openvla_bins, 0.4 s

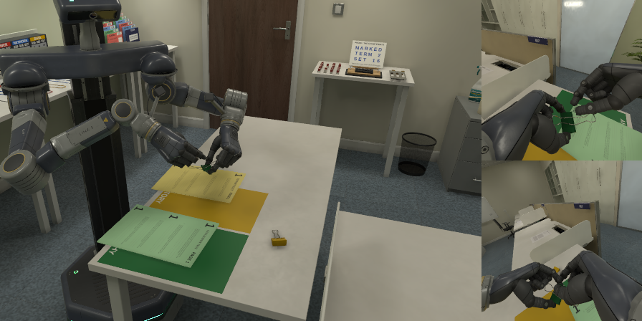R -116 -16 1105, 69 38 62, 46 43 -78, 0, tips 15 37 124, 16 57 126, 6 44 75, -10 40 66, -21 39 60. L -91 22 1141, -56 82 10, -47 -41 78, 16, tips 12 -25 123, 21 -67 125, 7 -46 62, -10 -43 56, -22 -42 50. Base. Camera 1490, 3 -89 -45

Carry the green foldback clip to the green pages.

128 128 128 128 128 128 0 128 128 128 128 128 128 128 128 128 128 128 128 128 128 128 128 128 128 128 128 128 2 130 128 127 128 128 128 128 129 134 128 129 133 128 128 128 128 128 128
